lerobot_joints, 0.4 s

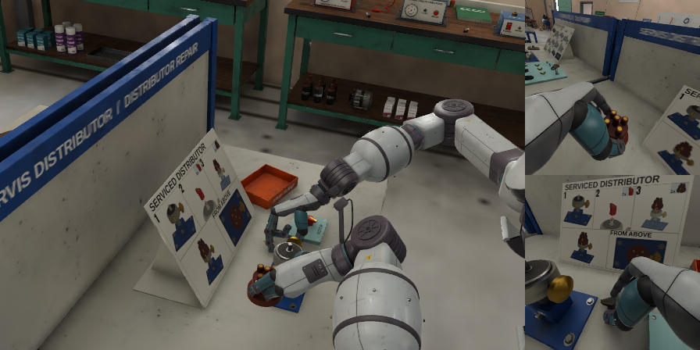R joints 123 67 -100 120 61 -35 76, 717 -172 21, -1 54 -84, 100 2 0, 17, tips 21 31 153, 23 84 155, 9 54 89. L joints 121 56 -74 140 43 -104 145, 676 178 207, 57 -35 -74, -52 -86 1, 33, tips 24 -20 153, 24 -90 155, 9 -56 79. Torso joints 286. Camera 505 1035 1005, 19 -83 -53, -96 -27 8
{"right_j1.pos": 123.1, "right_j2.pos": 67.1, "right_j3.pos": -99.6, "right_j4.pos": 119.8, "right_j5.pos": 61.3, "right_j6.pos": -35.5, "right_j7.pos": 76.1, "right_grip.pos": 15, "right_thumb_x.pos": 21.3, "right_thumb_y.pos": 31.1, "right_thumb_z.pos": 152.8, "right_index_x.pos": 23.0, "right_index_y.pos": 83.6, "right_index_z.pos": 154.8, "right_middle_x.pos": 8.9, "right_middle_y.pos": 54.3, "right_middle_z.pos": 89.0, "left_j1.pos": 120.8, "left_j2.pos": 56.4, "left_j3.pos": -73.7, "left_j4.pos": 139.5, "left_j5.pos": 43.0, "left_j6.pos": -104.3, "left_j7.pos": 144.7, "left_grip.pos": 28, "left_thumb_x.pos": 24.2, "left_thumb_y.pos": -19.6, "left_thumb_z.pos": 153.1, "left_index_x.pos": 23.9, "left_index_y.pos": -90.0, "left_index_z.pos": 154.7, "left_middle_x.pos": 8.7, "left_middle_y.pos": -55.9, "left_middle_z.pos": 78.6, "t1.pos": 286.2}

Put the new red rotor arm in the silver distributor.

{"right_j1.pos": 124.4, "right_j2.pos": 67.2, "right_j3.pos": -100.7, "right_j4.pos": 119.7, "right_j5.pos": 62.6, "right_j6.pos": -35.0, "right_j7.pos": 74.9, "right_grip.pos": 16, "right_thumb_x.pos": 21.4, "right_thumb_y.pos": 31.2, "right_thumb_z.pos": 153.8, "right_index_x.pos": 22.9, "right_index_y.pos": 85.6, "right_index_z.pos": 154.8, "right_middle_x.pos": 8.9, "right_middle_y.pos": 54.3, "right_middle_z.pos": 92.0, "left_j1.pos": 120.8, "left_j2.pos": 56.4, "left_j3.pos": -73.7, "left_j4.pos": 139.6, "left_j5.pos": 42.9, "left_j6.pos": -104.3, "left_j7.pos": 144.8, "left_grip.pos": 15, "left_thumb_x.pos": 26.9, "left_thumb_y.pos": -55.5, "left_thumb_z.pos": 144.2, "left_index_x.pos": 27.6, "left_index_y.pos": -55.3, "left_index_z.pos": 143.8, "left_middle_x.pos": 8.7, "left_middle_y.pos": -55.9, "left_middle_z.pos": 78.5, "t1.pos": 286.9}
